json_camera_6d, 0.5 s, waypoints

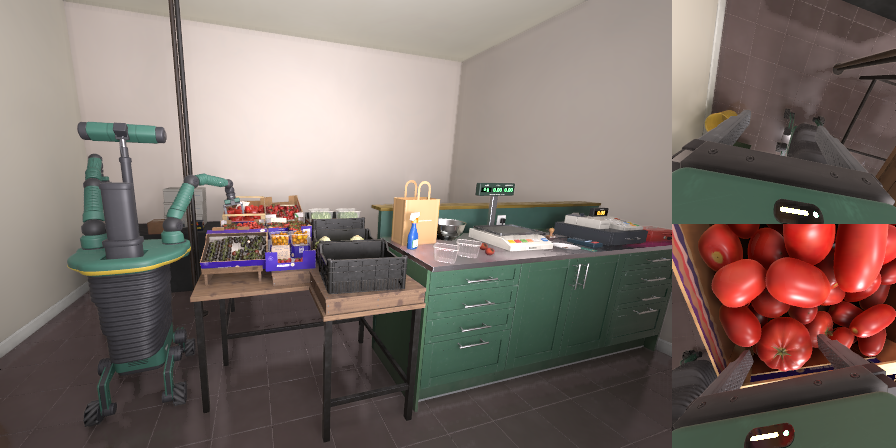R -790 -59 2208, 11 95 31, 90 -22 37, 110. L -1644 -187 1959, -2 98 20, 94 -5 35, 110. Base. Camera 520, 2 -98 -20
{"right": {"position": [-0.790, -0.059, 2.208], "rotation": [-0.415, -0.235, 0.879, 0.903, -0.225, 0.366], "gripper": 0.110}, "left": {"position": [-1.644, -0.187, 1.959], "rotation": [-0.348, -0.193, 0.917, 0.937, -0.049, 0.346], "gripper": 0.110}, "base": [0.000, 0.000, 0.000]}

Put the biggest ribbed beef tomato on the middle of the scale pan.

{"right": {"position": [-0.789, -0.039, 2.215], "rotation": [-0.415, -0.236, 0.879, 0.903, -0.226, 0.366], "gripper": 0.110}, "left": {"position": [-1.644, -0.187, 1.959], "rotation": [-0.348, -0.193, 0.917, 0.937, -0.049, 0.346], "gripper": 0.110}, "base": [0.000, 0.000, 0.000]}
